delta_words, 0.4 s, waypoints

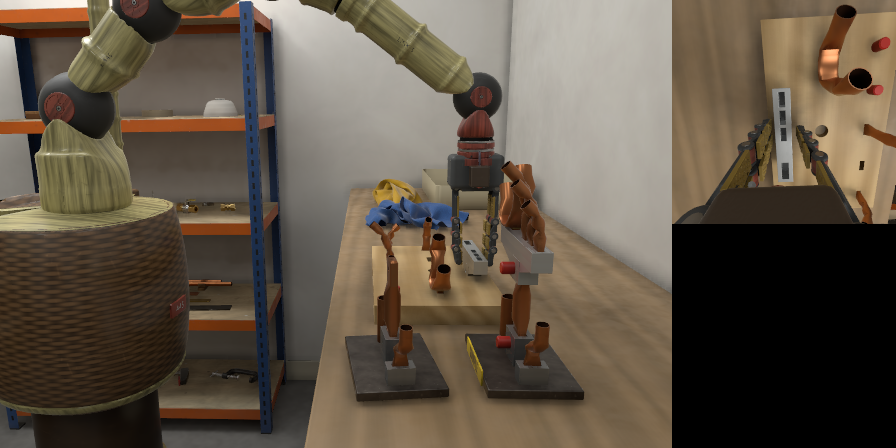R 246 275 970, 1 100 0, -100 1 6, 38. Camera 345, 0 22 98, 100 2 0

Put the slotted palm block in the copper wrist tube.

R right 0 close 38
